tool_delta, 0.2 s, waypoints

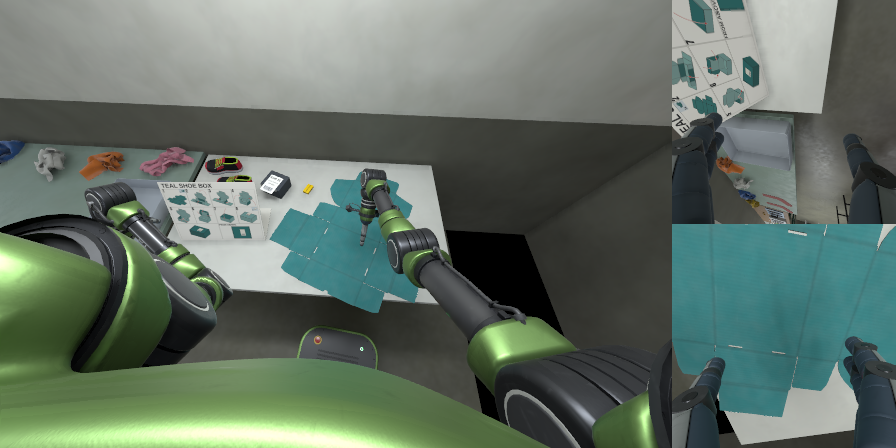R 120 835 468, 0 100 0, 18 0 98, 126, tips 0 -75 146, 12 74 147, -12 74 147. L -658 687 336, -28 92 26, -24 19 -95, 126, tips 0 75 145, 12 -74 147, -12 -74 147. Base. Camera 1789, 0 87 50, 100 0 0

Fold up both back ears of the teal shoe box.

R500500500500500500500 L500500500499501500500 B533436554
